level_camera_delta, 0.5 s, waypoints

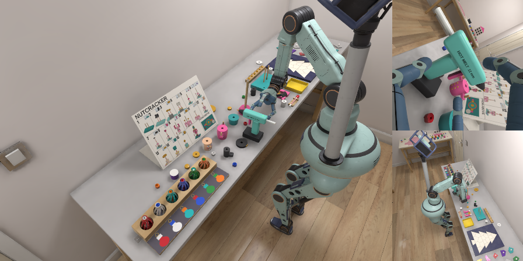R 273 839 976, -54 18 -82, -77 -49 41, 89, tips 0 -53 147, 45 26 146, -46 27 146. Base. Camera 970, -4 70 71, 100 6 0

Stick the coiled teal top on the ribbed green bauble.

R501443506520495491475t500513500i489494500m510494500 B500500500
